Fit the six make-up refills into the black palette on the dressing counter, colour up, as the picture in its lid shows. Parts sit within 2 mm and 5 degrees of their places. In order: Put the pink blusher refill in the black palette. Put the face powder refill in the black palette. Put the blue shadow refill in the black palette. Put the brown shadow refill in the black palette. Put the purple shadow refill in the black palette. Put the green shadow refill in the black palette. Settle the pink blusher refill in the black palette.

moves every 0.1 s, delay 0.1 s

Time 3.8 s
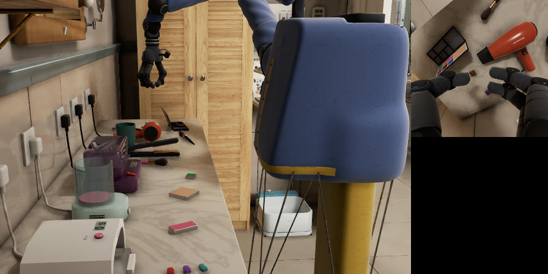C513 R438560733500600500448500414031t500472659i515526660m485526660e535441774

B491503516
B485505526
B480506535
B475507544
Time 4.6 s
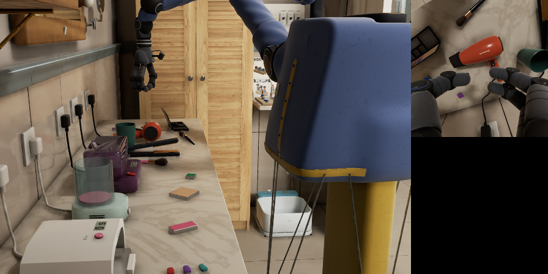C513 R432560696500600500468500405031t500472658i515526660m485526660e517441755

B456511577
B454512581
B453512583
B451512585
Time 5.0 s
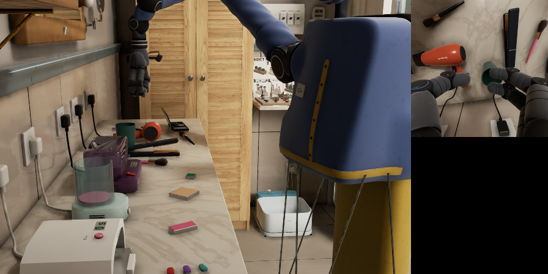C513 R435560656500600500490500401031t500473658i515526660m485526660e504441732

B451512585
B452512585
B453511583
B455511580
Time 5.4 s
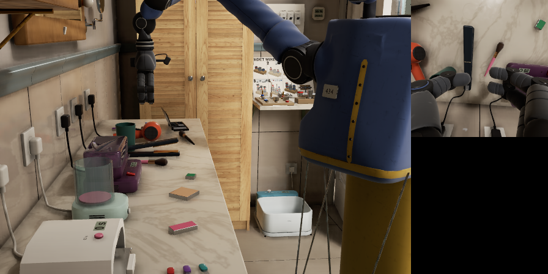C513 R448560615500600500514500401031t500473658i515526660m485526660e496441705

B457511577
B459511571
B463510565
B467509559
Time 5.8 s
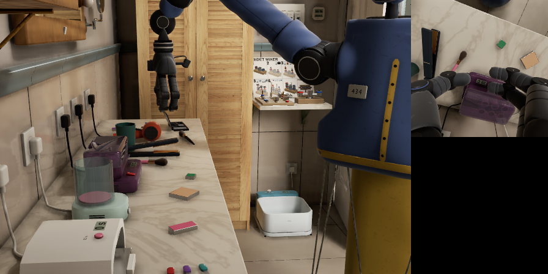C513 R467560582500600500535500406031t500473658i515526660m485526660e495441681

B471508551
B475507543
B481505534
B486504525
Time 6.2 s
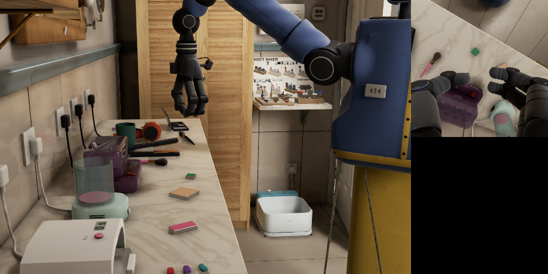C513 R483560563500600500548500412031t500473658i515526660m485526660e496441666

B491502515
hold
hold
hold
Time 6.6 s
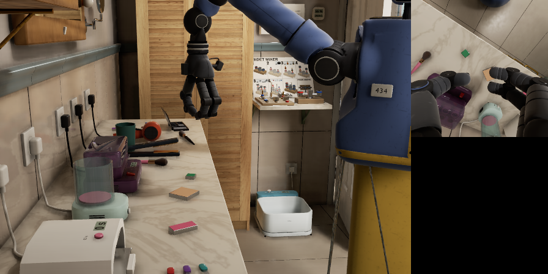C513 R488560559500600500551500414031t500473658i515526660m485526660e497441664

hold
hold
R501503490
R500510478
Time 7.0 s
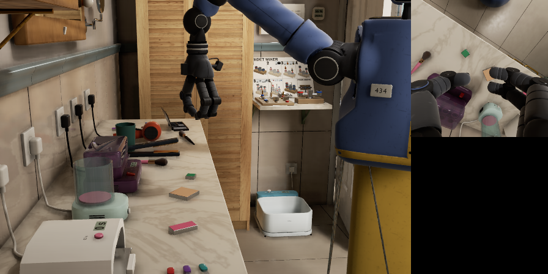C513 R488560559500600500551500414031t500473658i515526660m485526660e497441662

R498517464
R497520457
R497522453499501500500
R498522453
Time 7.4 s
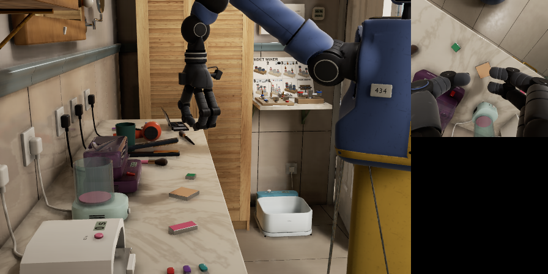C513 R486568543500600501551501414031t500473658i515526660m485526660e494441642

R497522454
R497522453
R497522452
R497522452
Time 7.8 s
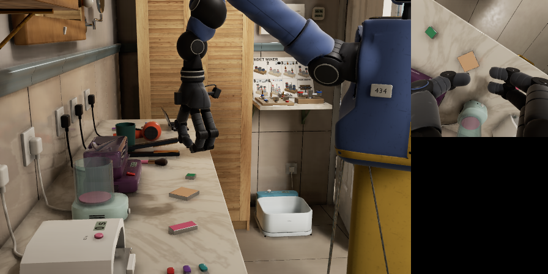C513 R484578524501600501550501414031t500473658i515526660m485526660e493444620

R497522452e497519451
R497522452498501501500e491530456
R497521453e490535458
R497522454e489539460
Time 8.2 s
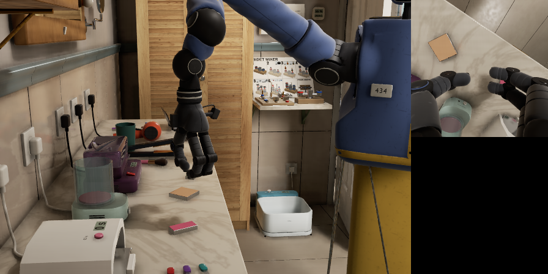C513 R483588503500600501550501413031t500473658i515526660m485526660e492454600

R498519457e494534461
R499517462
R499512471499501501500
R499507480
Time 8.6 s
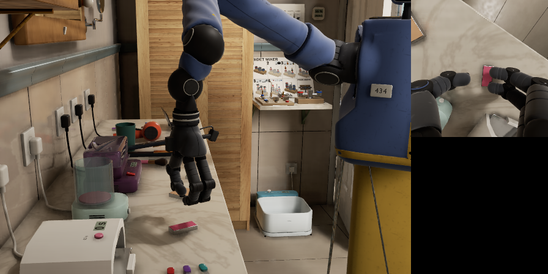C513 R481596486500600501549501413031t500473658i515526660m485526660e492463585

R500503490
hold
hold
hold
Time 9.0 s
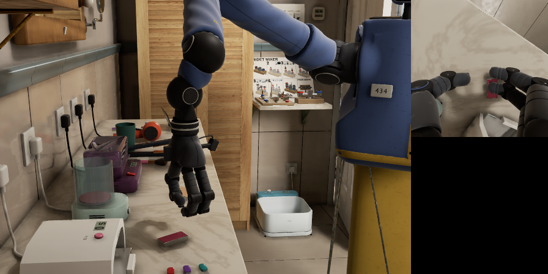C513 R481598483500600500549500413031t500473658i515526660m485526660e493464583

hold
R494489501
R487480502e499499503
R485477502
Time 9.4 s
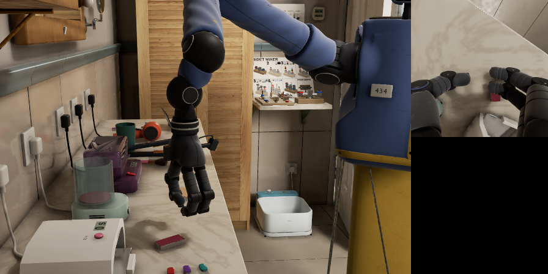C513 R479596483500600500549500413031t500473658i515526660m485526660e493463584

R488481502
R494488501
R499495500
hold
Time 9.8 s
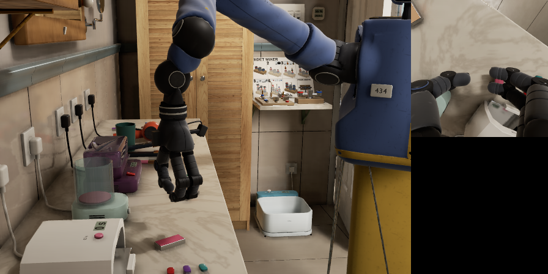C513 R474590483500600500549500413031t500473658i515526660m485526660e493462585

hold
B500500502
B502496511
B506489526
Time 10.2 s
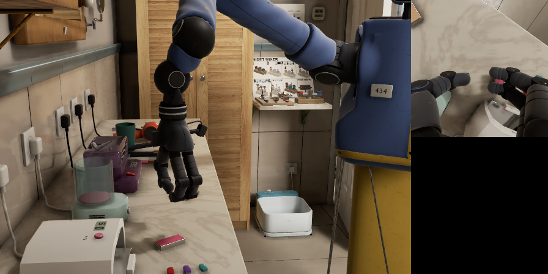C513 R475590482500600500549500413031t500473658i515526660m485526660e493462583

B509484537
B509485536
B505490522
hold
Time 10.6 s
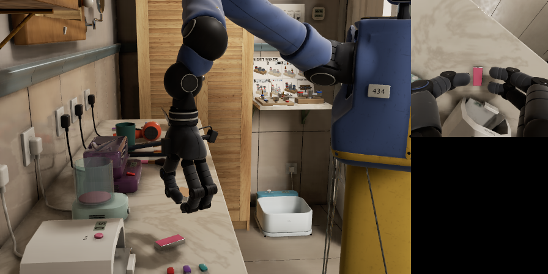C513 R482591464500600500557500418031t500473658i515526660m485526660e491462568

hold
hold
hold
hold
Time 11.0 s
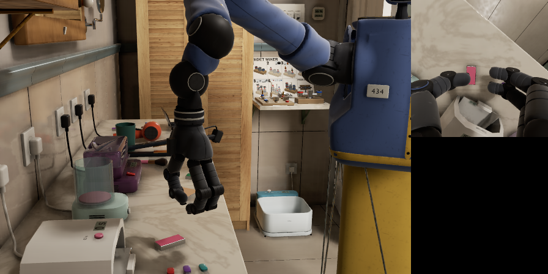C513 R483589464499600500558500418031t500473658i515526660m485526660e491462568

hold
hold
hold
hold
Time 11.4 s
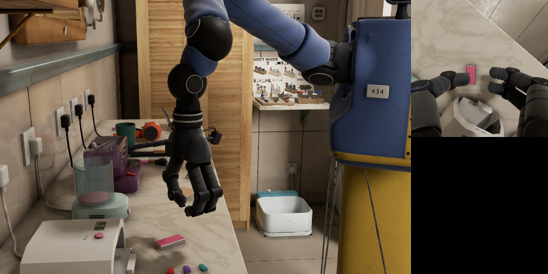C513 R483590464500600500558500418031t500473658i515526660m485526660e491462568

hold
R494506500
R487514500
R482520500
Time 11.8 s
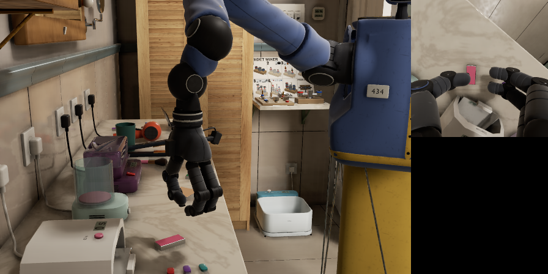C513 R481592464500600500558500418031t500473658i515526660m485526660e490464567

R481521500
R485518501
R490513501
R496505500
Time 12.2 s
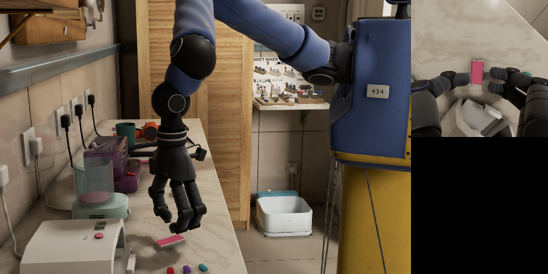C513 R474601464500600500557500418031t500473658i515526660m485526660e489469565

hold
hold
hold
R502508501
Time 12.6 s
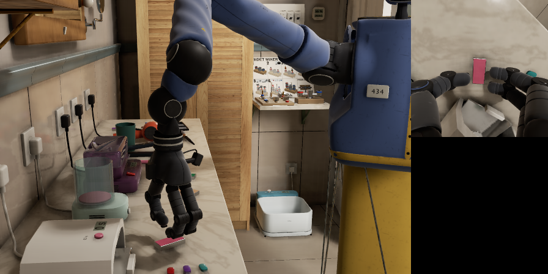C513 R473602464500600500558500418031t500473658i515526660m485526660e488469565

R502516501500501500500
R502516501
R501509500t500504500i500496500m500496500
R501503500t500505500i500495500m500495500
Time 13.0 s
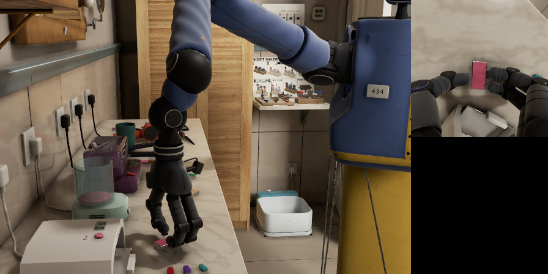C513 R473608464500600500557500418031t500473658i515526660m485526660e488472564

Ri500495500m500495500
Rt500503500i500495500m500495500
Rt500502500i500495500m500495500
Rt500499500i500500499m500500499
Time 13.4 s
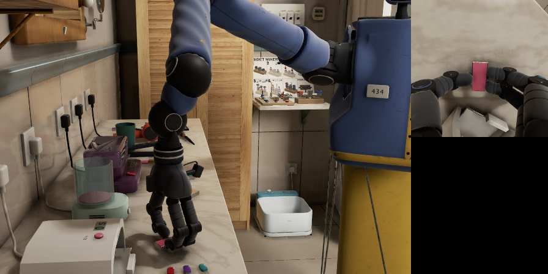C513 R473608464500600500557500418021t500477659i515521660m485521660e487473564

Rt500501498i500499499m500499499
hold
Rt500503499i500498500m500497500
R502496502
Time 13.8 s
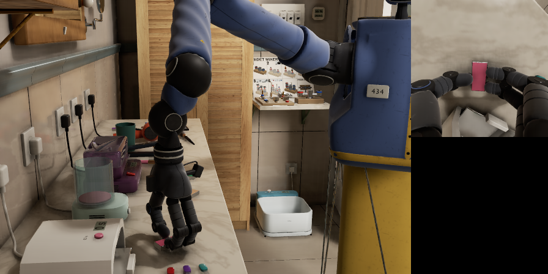C513 R473608464500600500557500418021t500477658i515520659m485520659e487473564

R501488507t500504498i500497499m500497499
R499478514t500505498i500496499m500496498
R496466528m500495498
R494460542500499500500t500506497i500495498
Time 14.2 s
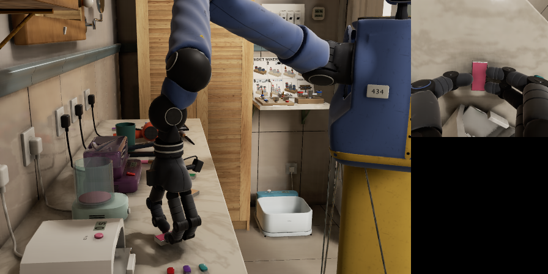C513 R472603468500600500557500418020t500477659i515520660m485520660e486467571

R493459552500496500500
R493462556501493500500e488482553
R492467559501491500500
R492472560501489499500
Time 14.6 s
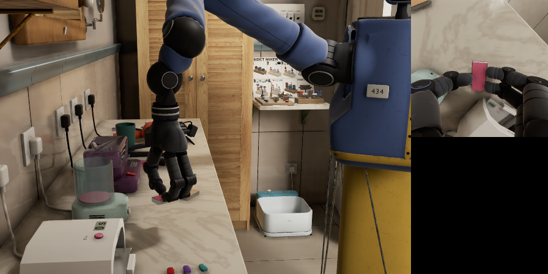C513 R469587489499600499562500422020t500477659i515520660m485520660e480458596

R491478563502488499500
R491484565502488500500
R491490566501488500500
R491493567501488500500
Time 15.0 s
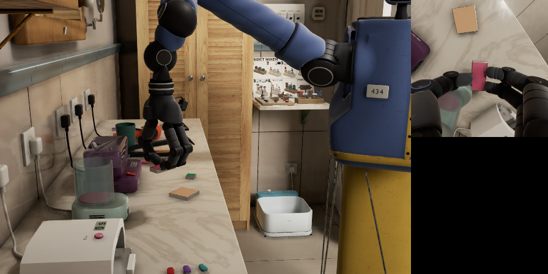C513 R466580515500600499575499434020t500477659i515520660m485520660e477456623

R491496566502489500500e491513560
R491498563502489500500
R492499556502490500500
R494498551502491500500
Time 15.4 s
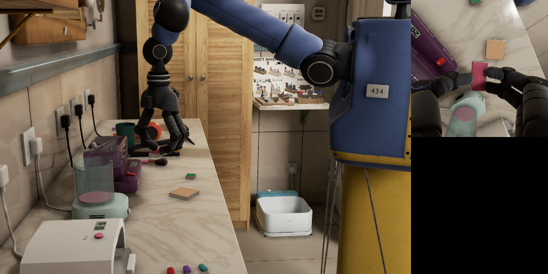C513 R462579541500600498585499447020t500477659i515520660m485520660e474462649

R494498547502492501500
R494498543501493501500
R495498538501494500500
R495498535502494500500e504509529
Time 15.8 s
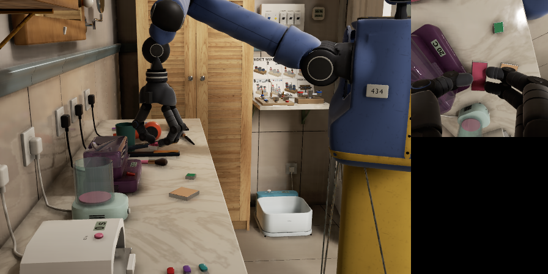C513 R459579560500600498590499457020t500477659i515520660m485520660e474471668

R496499535502494501500e512491524
R496498537501493501500e520476523
R496497540501493500500e527464522
R495497542501493500500e531459519
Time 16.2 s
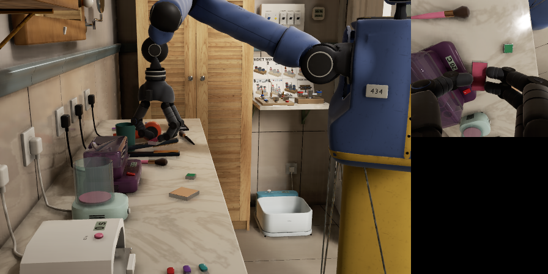C513 R457579574500600499594500466020t500477659i515520660m485520660e482462679

R494497546501492500500e530468523
R493497551500491500500e527481531
R493499553500491500500e525490535
R494499550500491501500e524491531
